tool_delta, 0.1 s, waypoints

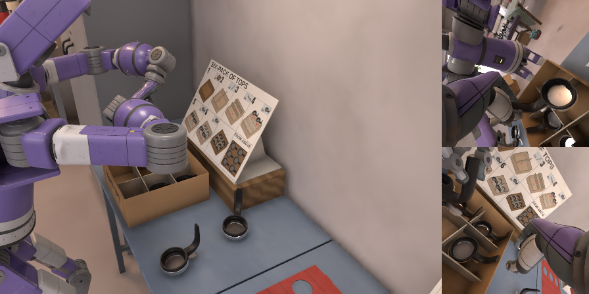R -168 671 958, 12 97 -21, 87 0 49, 23, tips 15 21 124, 15 73 125, 6 43 74, -10 40 66. L -243 607 1091, 23 88 -42, 87 0 48, 8, tips 15 -29 124, 16 -60 125, 7 -45 63, -10 -43 56. Base. Camera 859, 0 54 84, 100 0 0

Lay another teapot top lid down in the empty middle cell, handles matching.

R500500501500500500499t500500500i500500500m500500500r500500499 L516499529500500500492t502484495i502516494m500500500r500501501 B499500500
